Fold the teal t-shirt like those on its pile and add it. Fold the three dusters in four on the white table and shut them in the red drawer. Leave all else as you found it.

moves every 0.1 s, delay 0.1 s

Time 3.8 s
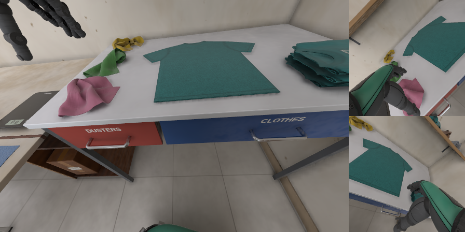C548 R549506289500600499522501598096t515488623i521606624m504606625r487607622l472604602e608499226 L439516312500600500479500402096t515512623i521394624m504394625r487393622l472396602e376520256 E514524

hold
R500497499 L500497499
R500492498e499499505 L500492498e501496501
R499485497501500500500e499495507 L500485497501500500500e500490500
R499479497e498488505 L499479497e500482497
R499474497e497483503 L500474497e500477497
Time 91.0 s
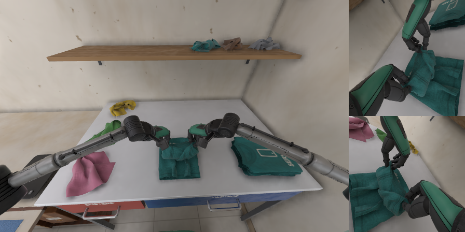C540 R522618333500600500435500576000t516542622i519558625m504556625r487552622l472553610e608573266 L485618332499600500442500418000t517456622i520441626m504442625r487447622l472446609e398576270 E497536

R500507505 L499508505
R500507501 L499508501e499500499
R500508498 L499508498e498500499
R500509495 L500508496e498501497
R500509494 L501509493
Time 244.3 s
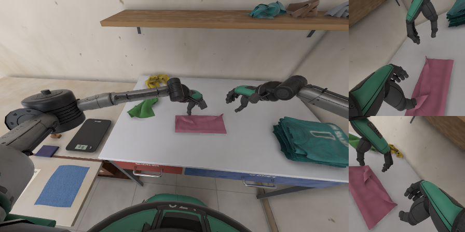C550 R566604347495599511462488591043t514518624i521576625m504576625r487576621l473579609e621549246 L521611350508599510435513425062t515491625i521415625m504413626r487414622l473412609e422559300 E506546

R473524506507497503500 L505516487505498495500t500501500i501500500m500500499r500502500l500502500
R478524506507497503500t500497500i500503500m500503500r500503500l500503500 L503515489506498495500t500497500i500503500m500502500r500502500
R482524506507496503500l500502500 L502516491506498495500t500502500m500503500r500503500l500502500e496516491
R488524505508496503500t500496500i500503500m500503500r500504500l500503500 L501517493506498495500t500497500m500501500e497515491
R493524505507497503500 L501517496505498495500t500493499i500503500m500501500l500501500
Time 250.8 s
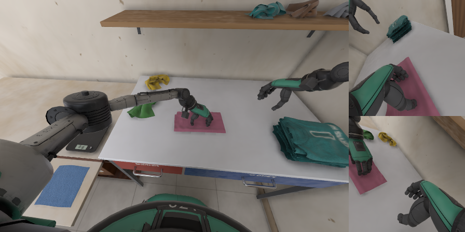C550 R599592341500600500466500594054t515512624i521581625m504582625r487582621l473584609e625538236 L531633344503600500400503505064t515492625i521414626m504413625r487412622l473413610e440562303 E506546

L500503501
hold
L499502500t499500500
hold
Lt499501499
hold
Lt500499500m500501500r500504500l499501499
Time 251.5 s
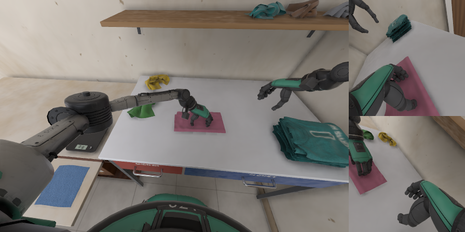C550 R599592341500600500466500594054t515512624i521581625m504582625r487582621l473584609e625538236 L531634344502600500400502505065t515493624i521414626m504413625r487412622l473413610e441563303 E506546

Lt500492500i500505500m500503500r500507500l499504499
Lt500485500i500508500m500505500r500507500
Li500508500l500502499
Lt501485498i500508499m500506499r500505500l500503499
Lt501492499i500506499m500506499r500507500l500506500
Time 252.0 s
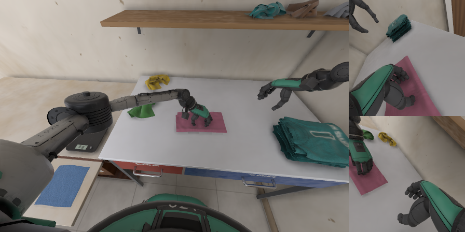C550 R599592341500600500466500594054t515512624i521581625m504582625r487582621l473584609e625538236 L531634344502600500400502505047t515481624i521421626m504418625r487420622l473418609e441563303 E506546

Lt500496500r500505500l500505500
Lt500504501i500499500m500501500r500501500l499500500
Lt499509501i500495501m500498501r500495500l500496500
Lt499510501i500494501m500497501l500495500
Lt499510501r500496500
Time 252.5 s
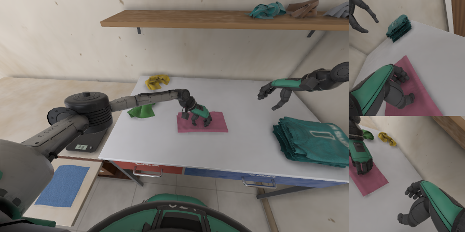C550 R599592341500600500466500594054t515512624i521581625m504582625r487582621l473584609e625538236 L531634344503600500400503505042t515479624i521423625m504422625r487422622l472420609e441563303 E506546

Lt500509501
Lt500508500
hold
Lt500498500i500501500m500501500r500505500l500505500
Lt501490500i500504500m500502500r500506500l500506500
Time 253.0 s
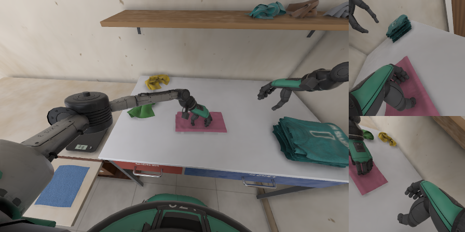C550 R599592341500600500466500594054t515512624i521581625m504582625r487582621l473584609e625538236 L531634344503600500400503505053t515488624i521420626m504420625r487420622l472418609e441563303 E506546

Lt501484498i500507499m500504499
Lt501481497i500508499m500504499
Lt501482496i500509498m500506499r500503500l500503500
Lt501492499i500505499r500504500l500504500
Lt500500501r500505500l500505500
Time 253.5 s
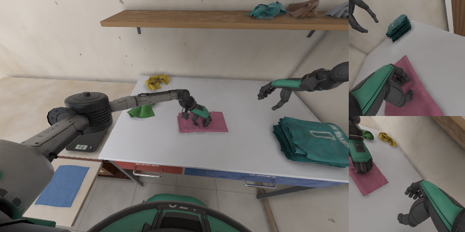C550 R599592341500600500466500594054t515512624i521581625m504582625r487582621l473584609e625538236 L531634344503600500400503505024t516467621i521430624m504426624r487427622l472425609e441563302 E506546

Lt500504502i500501501m500502501r500505500l500505500
Lt499505502i500500501r500504500
Lt500502501i500501501m500502501r500503500l500503500
Lt500502501m500502500r500503500l500503500
Lt500498500i500503500m500503500
Lr500503500l500502500
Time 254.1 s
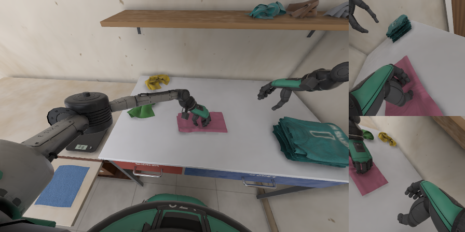C550 R599592341500600500466500594054t515512624i521581625m504582625r487582621l473584609e625538236 L531634344503600500400503505024t516469623i521432625m504430625r487434622l472433609e441563302 E506546

Lt500493498i500505499m500504499l500502500
Lt501490498i500506499m500505499r500502500
Lt501485495i500509497m500506498r500502500l500502500
Lt501486495i500509497m500505498
Lt501485494i499510497m500506498r500502500l500502500
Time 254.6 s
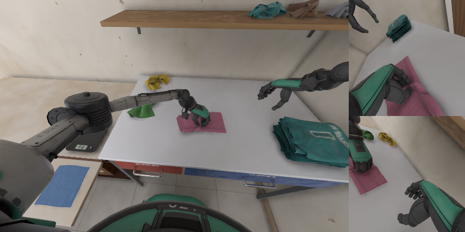C550 R599592341500600500466500594054t515512624i521581625m504582625r487582621l473584609e625538236 L531634344503600500400503505004t516457620i521440623m504436624r487437622l472435609e441563302 E506546

Lt501489496i499507498r500502500
Lt502486494i499510497m500505499r500502500l501502500
Lt502485493i500511497m501505499r500502500l501502500
Lt502484493i500512497m501506499r500502500l500503500
Lt502483492i500513496r500503500
Lm500506498l500503500
Lt502482491i499514495m500507498r500503500
Ll500502500
Lt502481491
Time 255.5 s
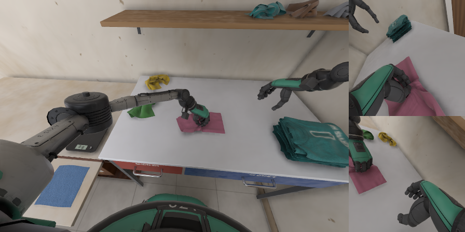C550 R599592341500600500466500594054t515512624i521581625m504582625r487582621l473584609e625538236 L531634344503600500400503505000t516456621i520441624m504441624r487443622l472441609e441563302 E506546

Li500515495m500507497r500501500l500501500
hold
Lt502480490r500501500l500501500
Lt502479490i499515494m500507497r500502500l500501500
Ll500501500
Li499516494
L500499500m501507497l500501500
L500495500m501508497
L500490500t502479489
L499487500t502479489r500501499l500501500
